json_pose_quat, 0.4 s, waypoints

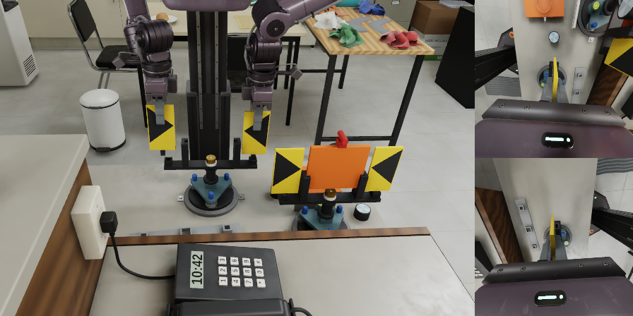R 342 -123 282, 2 -3 -100, -100 0 -2, 5. L 334 126 255, 1 -3 -100, 100 0 1, 5. Base. Camera 1193 -2 764, -81 7 -58, 7 100 3
{"right": {"position": [0.342, -0.123, 0.282], "rotation": [0.003, 0.708, -0.706, 0.015], "gripper": 0.005}, "left": {"position": [0.334, 0.126, 0.255], "rotation": [0.013, 0.707, 0.707, -0.008], "gripper": 0.005}, "base": [0.000, 0.000, 0.000]}

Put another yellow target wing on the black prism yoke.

{"right": {"position": [0.335, -0.118, 0.274], "rotation": [0.001, 0.705, -0.709, 0.001], "gripper": 0.000}, "left": {"position": [0.335, 0.125, 0.255], "rotation": [0.012, 0.707, 0.707, -0.008], "gripper": 0.000}}
